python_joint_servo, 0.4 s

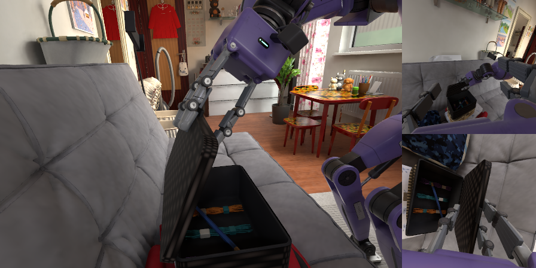R joints 107 18 -66 77 -144 71 -13, 703 259 370, 59 27 -76, 79 2 62, 46. L joints 12 37 76 129 -65 71 -11, 412 411 627, 85 -52 -7, -48 -82 32, 128. Torso joints 291. Camera 730 552 462, -8 -94 -33, -99 10 -4
right.servo_j([1.862, 0.314, -1.149, 1.349, -2.521, 1.244, -0.225])
right.gripper.move(0.046)
left.servo_j([0.211, 0.652, 1.325, 2.255, -1.143, 1.246, -0.196])
left.gripper.move(0.128)
torso.move(0.291)

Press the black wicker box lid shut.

right.servo_j([1.863, 0.322, -1.428, 1.591, -2.796, 1.351, 0.151])
left.servo_j([0.210, 0.652, 1.326, 2.256, -1.144, 1.245, -0.194])
